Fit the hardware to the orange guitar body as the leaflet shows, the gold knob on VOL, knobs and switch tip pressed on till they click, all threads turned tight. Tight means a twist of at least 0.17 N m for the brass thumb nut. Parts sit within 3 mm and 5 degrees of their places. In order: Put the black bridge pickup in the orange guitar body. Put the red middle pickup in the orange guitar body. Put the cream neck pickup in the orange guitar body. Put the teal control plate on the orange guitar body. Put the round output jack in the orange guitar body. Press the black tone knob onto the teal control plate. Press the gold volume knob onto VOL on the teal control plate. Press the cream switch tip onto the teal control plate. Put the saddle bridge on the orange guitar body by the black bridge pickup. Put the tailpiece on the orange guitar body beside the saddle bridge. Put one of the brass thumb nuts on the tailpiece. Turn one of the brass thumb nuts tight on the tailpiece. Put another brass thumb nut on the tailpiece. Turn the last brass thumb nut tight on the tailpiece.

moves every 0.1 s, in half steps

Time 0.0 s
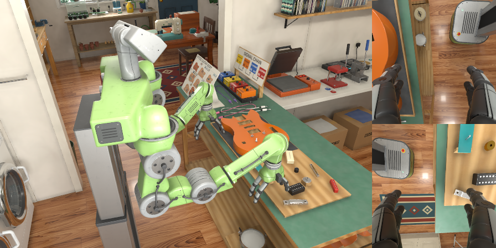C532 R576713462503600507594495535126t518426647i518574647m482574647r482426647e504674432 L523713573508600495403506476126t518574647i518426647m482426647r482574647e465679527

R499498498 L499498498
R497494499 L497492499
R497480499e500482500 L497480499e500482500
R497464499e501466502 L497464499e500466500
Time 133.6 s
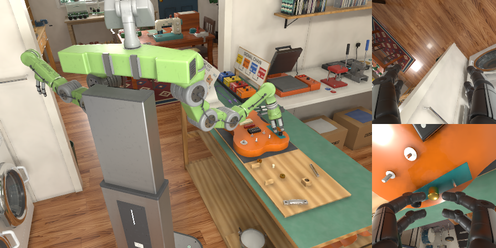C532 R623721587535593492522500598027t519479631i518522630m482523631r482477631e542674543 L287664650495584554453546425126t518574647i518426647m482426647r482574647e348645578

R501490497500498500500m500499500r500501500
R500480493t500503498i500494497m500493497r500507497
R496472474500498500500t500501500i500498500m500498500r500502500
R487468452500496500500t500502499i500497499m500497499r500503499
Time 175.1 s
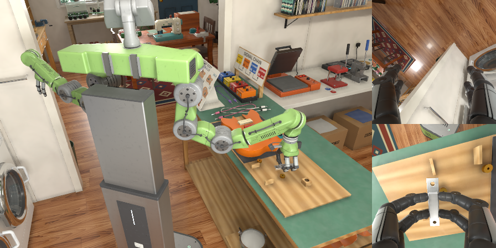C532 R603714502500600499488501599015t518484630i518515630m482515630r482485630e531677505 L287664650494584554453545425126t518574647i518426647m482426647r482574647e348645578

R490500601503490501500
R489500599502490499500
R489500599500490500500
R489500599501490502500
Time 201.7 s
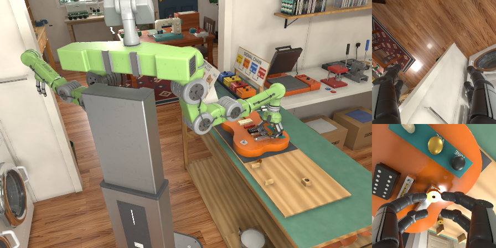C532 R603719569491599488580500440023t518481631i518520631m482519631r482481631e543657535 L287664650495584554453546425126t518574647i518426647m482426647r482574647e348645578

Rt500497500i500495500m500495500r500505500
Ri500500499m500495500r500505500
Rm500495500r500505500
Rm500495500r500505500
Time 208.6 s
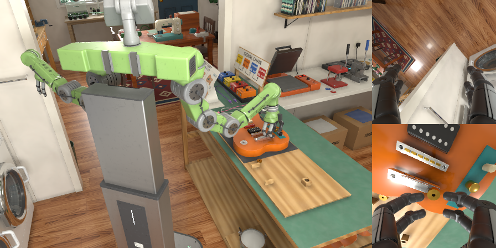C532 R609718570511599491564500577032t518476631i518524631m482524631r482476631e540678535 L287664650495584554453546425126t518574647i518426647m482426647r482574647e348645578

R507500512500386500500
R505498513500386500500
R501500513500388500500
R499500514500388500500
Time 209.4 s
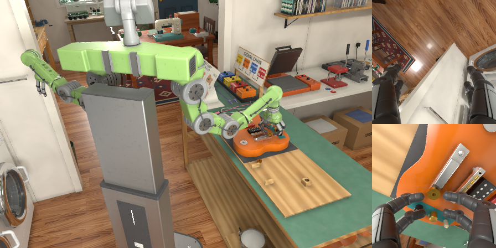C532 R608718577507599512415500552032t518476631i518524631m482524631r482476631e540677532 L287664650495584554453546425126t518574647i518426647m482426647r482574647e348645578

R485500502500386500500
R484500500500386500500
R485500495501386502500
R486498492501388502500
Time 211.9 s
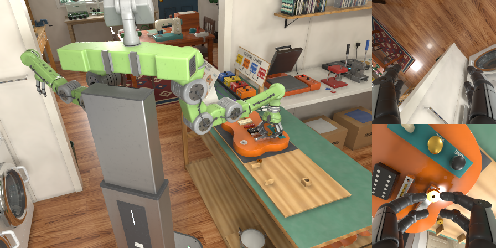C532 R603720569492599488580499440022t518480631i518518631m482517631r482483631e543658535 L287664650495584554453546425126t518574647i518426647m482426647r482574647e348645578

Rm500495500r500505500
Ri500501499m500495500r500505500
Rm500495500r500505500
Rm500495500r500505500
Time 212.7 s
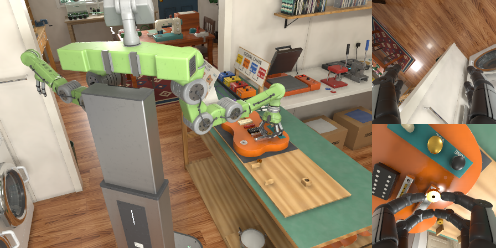C532 R603720569492599488580500440024t518479630i518519630m482507631r482493631e543658535 L287664650495584554453546425126t518574647i518426647m482426647r482574647e348645578

Rt500516493i500480489m500482487r500518487
Rt500515492i500479488m500481486r500519486
R501500497502502499500t501515492i500478487r500520486
R499500498502512499500m500480486
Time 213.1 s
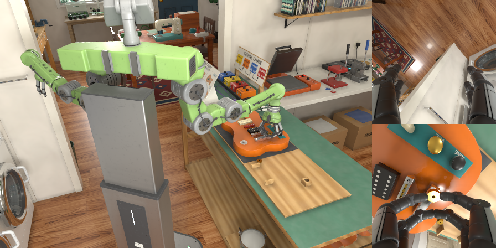C532 R603720569492599489580500439019t518483630i518518630m482506630r482494630e543658535 L286664650495584554453545425126t518574647i518426647m482426647r482574647e348645578

R498500501501528502500
R498500504501552502500
R497500507500572500500
R497500511500590500500
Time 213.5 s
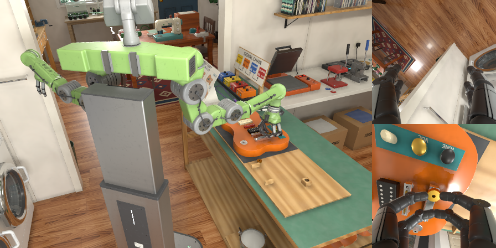C532 R601719570488599493553500415019t519483630i518518631m482506630r482494630e543660535 L286664650495584554453546425126t518574647i518426647m482426647r482574647e348645578

R498502513500604500500e501512495 Le500502500
R501502513500610500500
R504502514500610500500
R507502512500610500500
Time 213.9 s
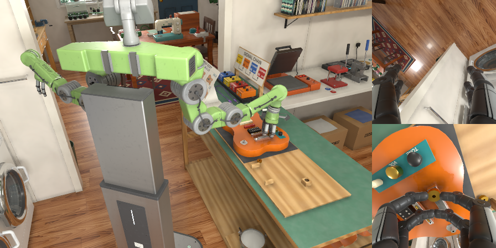C532 R601719574487599503476500403019t519483630i518518631m482506630r482494630e543664533 L286664650495584554453546425126t518574647i518426647m482426647r482574647e348646578

R509502511500610500500
R512502509500610500500
R514502508502610499500
R515502505502610499500
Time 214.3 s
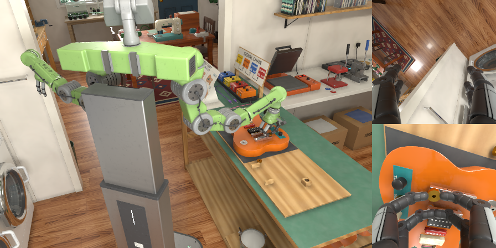C532 R603720577494599512412500453019t519483630i518518631m482506630r482494630e541671532 L286664650495584554453546425126t518574647i518426647m482426647r482574647e348646578

R517502501500608500500
R518502499500608500500i501477486
R516502495500610500500
R516502493500610500500
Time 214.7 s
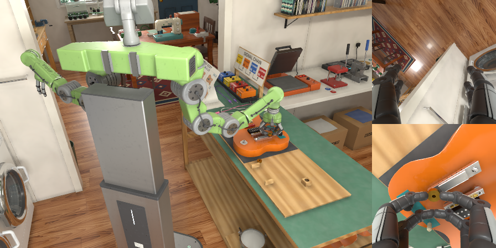C532 R607720577505599513405500533019t519483630i518518631m482506630r482494630e540676531 L286664650495584554453546425126t518574647i518426647m482426647r482574647e348646578

R514502489500610500500i501477486
R513502487502610499500t499514492i501477486
R510502485502610499500i502477486
R507502484500610500500i502477486
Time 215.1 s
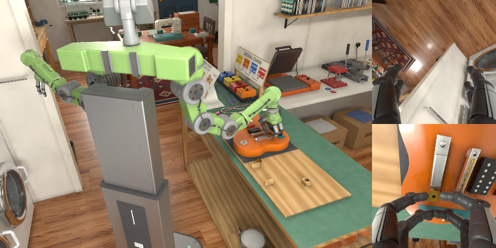C532 R610720575513599506461500592019t519483631i518518631m482506630r482494630e538678532 L286664650495584554453546425126t518574647i518426647m482426647r482574647e348646578

R504502484500610500500i502477486
R501502483500610500500i502477486
R500502484500610500500i502477486
R495502484500610500500i502477486
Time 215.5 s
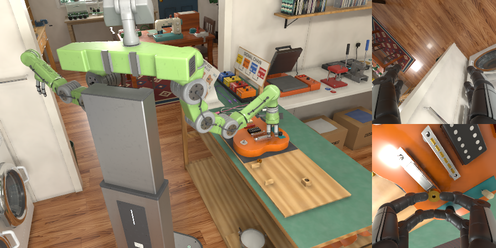C532 R609720571513599494541500591019t518483631i518518631m482506630r482494630e539678534 L286664650495584554453546425126t518574647i518426647m482426647r482574647e348646578

R494502485500610500500i502477486
R491502489500610500500i502477486
R489502490500606500500i502477486
R491502493500592500500i502477486
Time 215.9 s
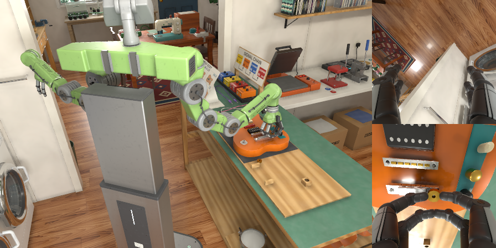C532 R607720569505599487595500533019t518483631i518518631m482506630r482494630e542677536 L286664650495584554453546425126t518574647i518426647m482426647r482574647e348646578

R492502495500572500500i502477486
R496502498500540500500t500515491i502477486
R501502497i502477486
Ri502477486
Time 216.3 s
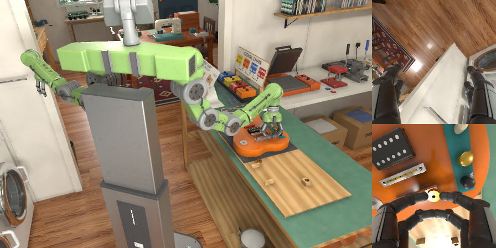C532 R605720568500599486600499499019t518483631i518517631m482506630r482494630e543677536 L286664650495584554453546425126t518574647i518426647m482426647r482574647e348646578

Ri502477486
R501500497500500500500i502477486
Ri502477486
Ri502477485
Ri502477485
Rt500513493i502480488m500483488r500517488
Rt500505497i501491496m500492496r500508496
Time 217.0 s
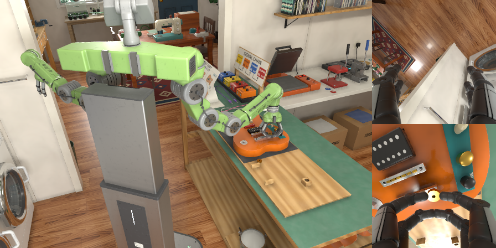C532 R605719568500599486600499499020t518482631i518518631m482506631r482494631e543677536 L286664650495584554453546425126t518574647i518426647m482426647r482574647e348646578

Rt500499500i500500501m500500501r500500501
Ri500501500m500502500r500498500
Rt500498500i500502500m500503500r500497500
Rt500498499i500502499m500503499r500497499
Rt500496500i500504500m500505500r500495500
Rt500492500i500510500m500515500r500485500
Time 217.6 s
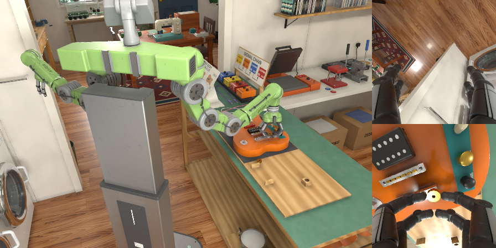C532 R605720568500599486600499499026t518479631i518521631m482510630r482490630e543677536 L287664650495584554453546425126t518574647i518426647m482426647r482574647e348646578

Rt500495500i500507499
Rt500499500i500503499m500510500r500490500
Rt500502500i500498500
Ri500497500
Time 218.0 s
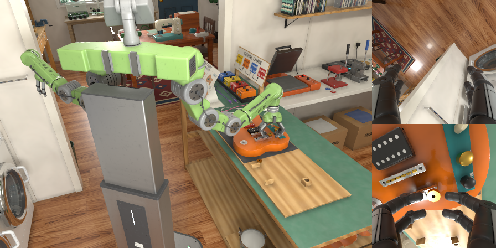C532 R605720568500599486600499499036t518475631i518526631m482523631r482477631e543677536 L287664650495584554453546425126t518574647i518426647m482426647r482574647e348646578

hold
R503498498501490502500
R505494497501476502500
R508494498500454500500
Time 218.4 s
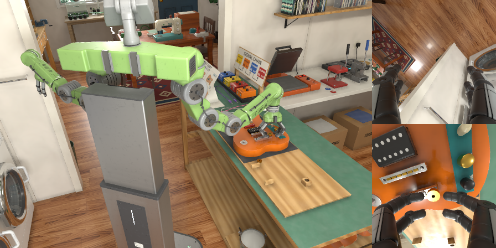C532 R606719568501599486600500508033t518476631i518524631m482524631r482476631e543677536 L287664650495584554453545425126t518574647i518426647m482426647r482574647e348646578

R511494498500432500500
R513496502500410500500
R513498506500396500500
R512500509500388500500
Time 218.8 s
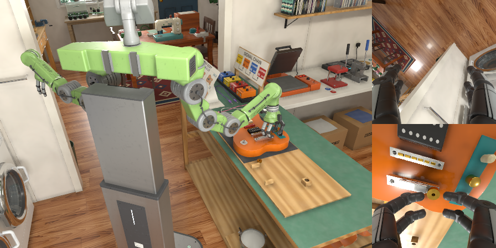C532 R609718569509599489575500566033t518476631i518524631m482524631r482476631e541677535 L287664650495584554453546425126t518574647i518426647m482426647r482574647e348646578

R512498512500386500500
R507500512500388500500
R504500514500388500500
R501500513500386500500
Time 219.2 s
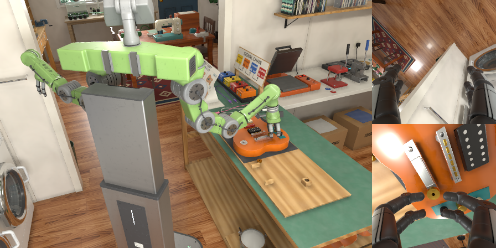C532 R610718573514599499499501600033t518476631i518524631m482524631r482476631e539678533 L287664650495584554453546425126t518574647i518426647m482426647r482574647e348646578

R497500514501386502500
R493500511501386502500
R492498510502386499500
R488500507502388499500
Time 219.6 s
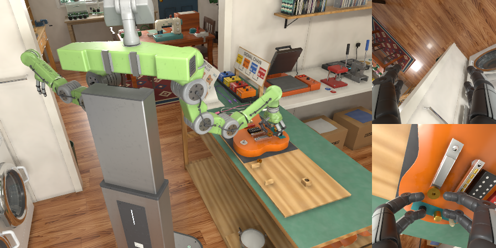C532 R609718577509599511423500564033t518476631i518524631m482524631r482476631e539677532 L287664650495584554453546425126t518574647i518426647m482426647r482574647e348646578

R486502504501388502500
R485500502501386502500
R485498498500386500500
R484498493500386500500
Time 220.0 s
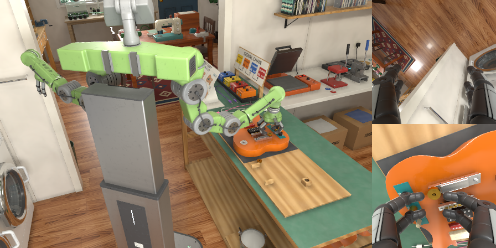C532 R605718578498599514401500484033t518476631i518524631m482524631r482476631e541673532 L287664650495584554453546425126t518574647i518426647m482426647r482574647e348646578

R488498491500386500500
R488500488500386500500
R489500486500386500500
R493500484501386502500
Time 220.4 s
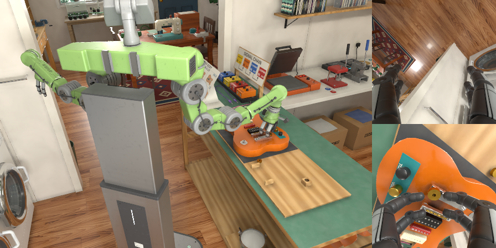C532 R602719575488599507448500415033t518476631i518524631m482524631r482476631e543667533 L287664650495584554453546425126t518574647i518426647m482426647r482574647e348646578

R497498483500386500500
R500498481500386500500
R502500480500388500500
R504500484500398500500
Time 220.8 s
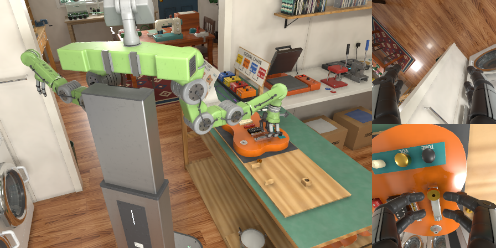C532 R601718571487599496531500405033t518476631i518524631m482524631r482476631e544660534 L287664650495584554453545425126t518574647i518426647m482426647r482574647e348646578

R506502487500412500500
R507504491501432502500
R505504492500452500500
R504504495500470500500
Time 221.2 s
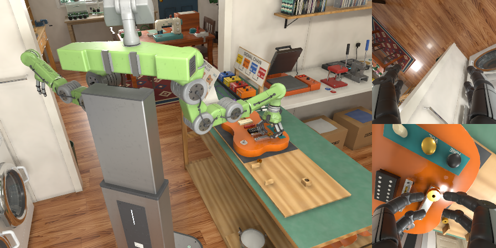C532 R603719570491599490575500434033t518476631i518524631m482524631r482476631e543658535 L287664650495584554453546425126t518574647i518426647m482426647r482574647e348646578

R502504496500482500500
R502504496
hold
hold
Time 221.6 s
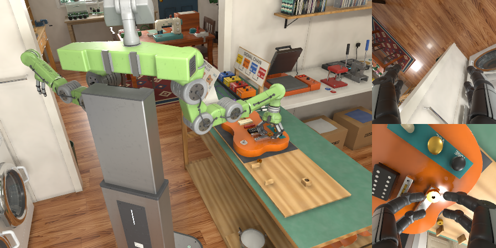C532 R603720569492599489580500440033t518476631i518524631m482524631r482476631e543658535 L287664650495584554453546425126t518574647i518426647m482426647r482574647e348646578

hold
Rt500505500i500495500m500496500r500505500
Rm500495500
Rt500504500i500495500m500495500r500505500
Rt500503500i500495500m500495500r500505500
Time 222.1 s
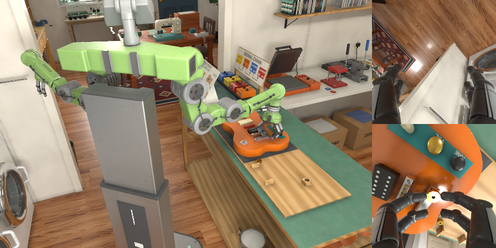C532 R603720569492599489580500440023t518480631i518519631m482519631r482481631e543658535 L287664650495584554453546425126t518574647i518426647m482426647r482574647e348646578

Rt500498500i500495500m500495500r500505500
Ri500500499m500495500r500505500
Ri500501499m500495500r500505500
Rm500495500r500505500
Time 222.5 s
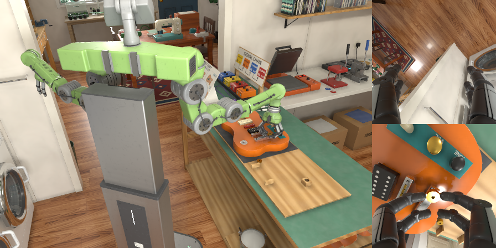C532 R603720569492599489580500440025t518478631i518519630m482513631r482487631e543658535 L287664650495584554453546425126t518574647i518426647m482426647r482574647e348646578

Rt500499500m500495500r500505500
Rm500495500r500505500
Rm500495500r500505500
Rm500495500r500505500
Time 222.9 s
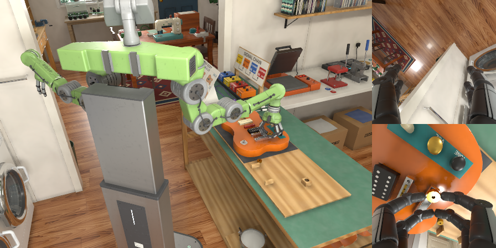C532 R603720569492599489580500440026t518478631i518519630m482508631r482493631e543658535 L287664650495584554453546425126t518574647i518426647m482426647r482574647e348646578

Rt500508497i500493497m500494496r500506496
Rt500514494i500484492m500487490r500513490
Rt500517492i500478488m500481485r500519485
hold
R501500497500504500500t500515492i500478488m500480486r500520486
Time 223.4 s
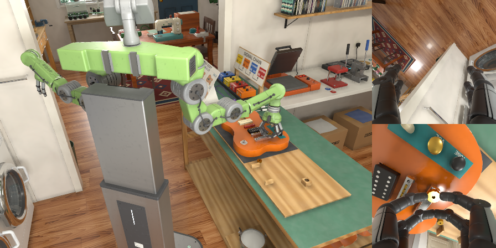C532 R603720569492599489580500440019t518483630i518517630m482506630r482494630e543658535 L286664650495584554453546425126t518574647i518426647m482426647r482574647e348646578

R499500498500516500500t500512494i500482491m500484490r500516490
R497500499500536500500t500508496i500487494m500490495r500510495
R495502503500558500500i500488494m500491495r500509495
R494502506500578500500t500509495i500486493m500488493r500512493
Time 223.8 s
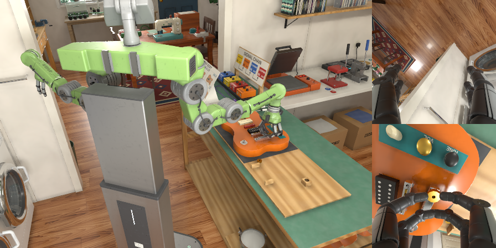C532 R602720570489599491562500421019t518483631i518518631m482505630r482495630e543659535 L287664650495584554453546425126t518574647i518426647m482426647r482574647e348646578

R494502510500594500500t500511494i500483491m500486491r500514491
R497502511500606500500t500512493i500481489m500484489r500516489
R499502514500610500500t500514492i500479488m500483488r500518487
R504502514500610500500t500515491i500478486m500481486r500519485
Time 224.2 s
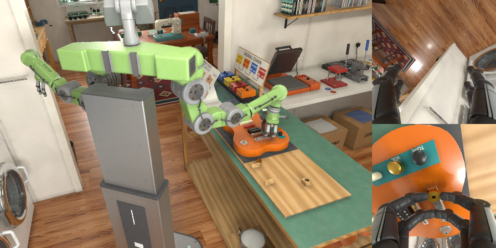C532 R601720573486599501490499401019t519483630i518518631m482505630r482495630e544664534 L286664650495584554453546425126t518574647i518426647m482426647r482574647e348646578

R505500513502610499500e495524491
R509502511502610499500i500477486r500519486
R511502510500608500500
R514500508500610500500
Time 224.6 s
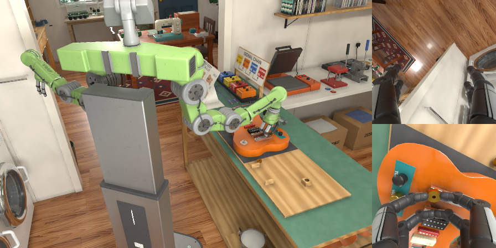C532 R603720576492599511420500440019t519483631i518518631m482505629r482495630e542670532 L286664650495584554453546425126t518574647i518426647m482426647r482574647e348646578

R515500505502610499500
R515500502502610499500
R518502499500610500500
R517500497500608500500
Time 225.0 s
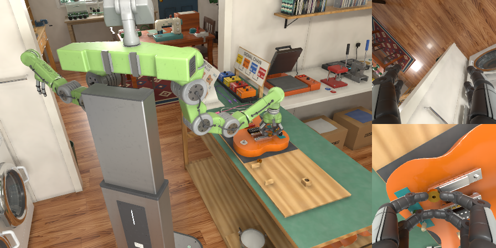C532 R606720577503599513402500519019t519483631i518518631m482505629r482495630e540675531 L286664650495584554453546425126t518574647i518426647m482426647r482574647e348646578

R518500494500608500500
R515500491500610500500
R514500489500610500500
R511500487500610500500
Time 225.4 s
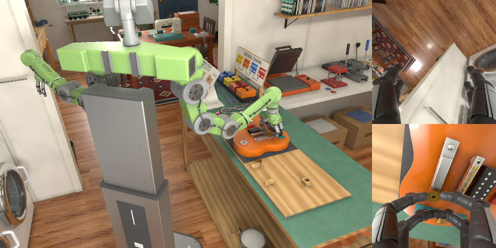C532 R609720575511599507447500585019t519483631i518518631m482505629r482495630e539678532 L286664650495584554453546425126t518574647i518426647m482426647r482574647e348646578

R510500485499610498500
R507500484499610498500
R504500484499610498500
R500500484500610500500
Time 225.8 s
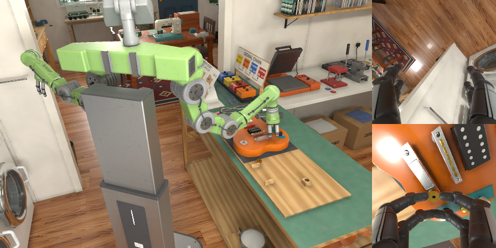C532 R609720572513599496527500596019t519483631i518518631m482505629r482495630e539678534 L286664650495584554453546425126t518574647i518426647m482426647r482574647e348646578

R498500485500610500500
R494500485500610500500
R493500488499610498500
R492500491499604498500
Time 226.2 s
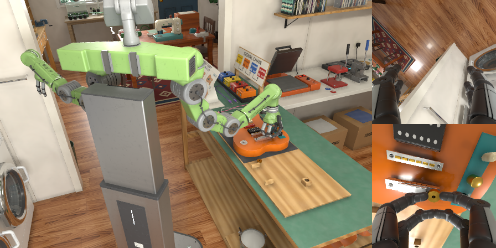C532 R607720569506599488589500545019t519483631i518517631m482505629r482495630e541677536 L286664650495584554453546425126t518574647i518426647m482426647r482574647e348646578

R491500493500588500500
R494500494500562500500
R500500496500532500500
hold
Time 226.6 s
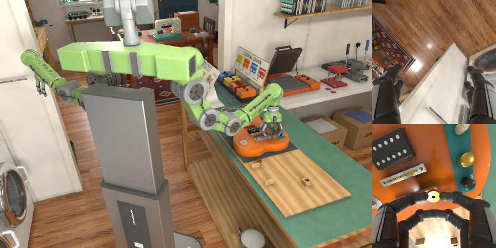C532 R605720569500599486600500499019t519483631i518517631m482505629r482495630e543677536 L286664650495584554453546425126t518574647i518426647m482426647r482574647e348646578

R502500496
hold
Rt500509495i500486492m500488492r500512492
Rt500502499i500497499m500497499r500503499
Rt500499500i500501500m500501500r500499500
Rt500498500i500502500m500501500r500499500
Rt500498500i500502500m500501499r500499499
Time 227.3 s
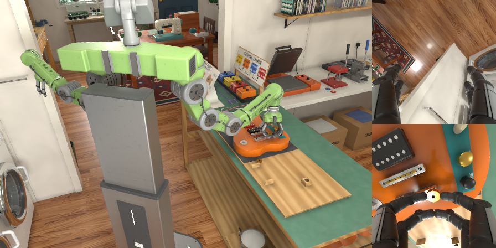C532 R606720568500599486600500499022t519481631i518519631m482507630r482493631e543677536 L286664650495584554453546425126t518574647i518426647m482426647r482574647e348646578

Rt500498500i500503500m500502500r500498500
Rt500494501i500507500m500510500r500490500
Rt500491500i500509500m500516500r500484500
Rt500495500i500505499
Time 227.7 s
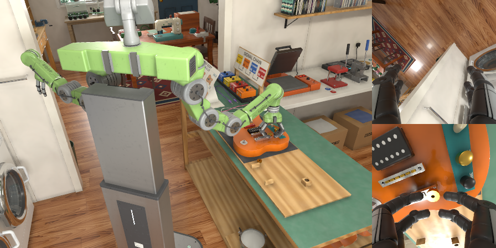C532 R606720568500599486600500499035t519474632i518525631m482516630r482484630e543677536 L287664650495584554453546425126t518574647i518426647m482426647r482574647e348646578

Rt500501499i500501499
Ri500497500m500503501
hold
R501498497500494500500t500501500
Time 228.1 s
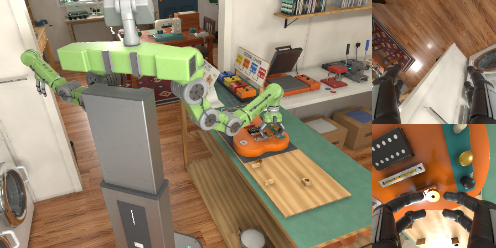C532 R606720568500599486600500499033t519475631i518524631m482524631r482477630e543677536 L287664650495584554453546425126t518574647i518426647m482426647r482574647e348646578

R503494498500482500500
R506492499500466500500
R509494499500444500500
R512496500500422500500
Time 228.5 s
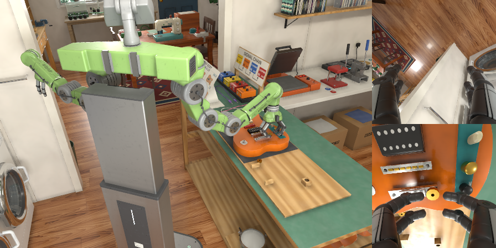C532 R607719569505599487595500533032t519476631i518524631m482524631r482476630e542677536 L287664650495584554453546425126t518574647i518426647m482426647r482574647e348646578

R511498503500404500500
R513498506500394500500
R511500510500392500500
R509500511500392500500
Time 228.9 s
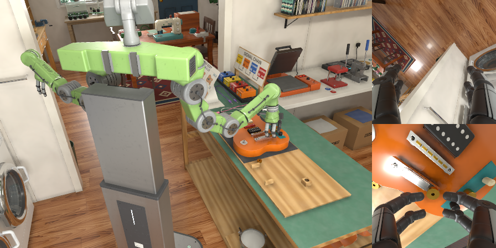C532 R610718571513599494543500590032t519476631i518524631m482524631r482476630e540678535 L287664650495584554453546425126t518574647i518426647m482426647r482574647e348646578

R506500510501390502500
R503500512500390500500
R499500514500390500500
R496500512500392500500
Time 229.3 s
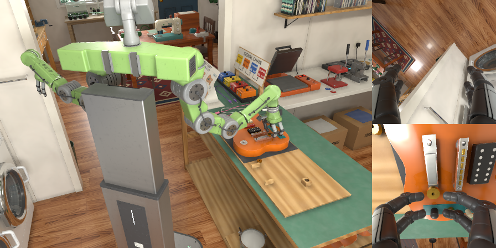C532 R610718575513599505462500593032t519476631i518524631m482524631r482476630e539678533 L287664650495584554453546425126t518574647i518426647m482426647r482574647e348646578

R493500511501390502500
R491498508501390502500
R490498506500390500500
R486502504500390500500
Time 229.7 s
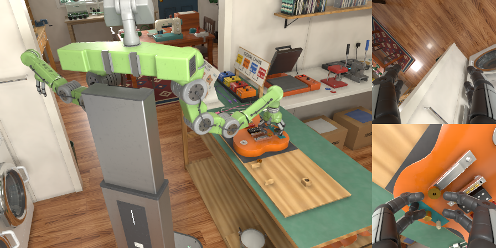C532 R607718577505599512406500534032t519476631i518524631m482524631r482476630e540676532 L287664650495584554453546425126t518574647i518426647m482426647r482574647e348646578

R485500502501390502500
R486498497503392501500
R487498494502392499500
R486500492500394500500
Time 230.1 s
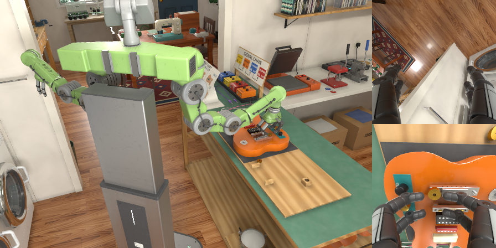C532 R604718577494599512411500455032t519476631i518524631m482524631r482476630e541672532 L287664650495584554453546425126t518574647i518426647m482426647r482574647e348646578

R489500493500406500500
R492502491500422500500
R495504491500442500500
R498504492500460500500
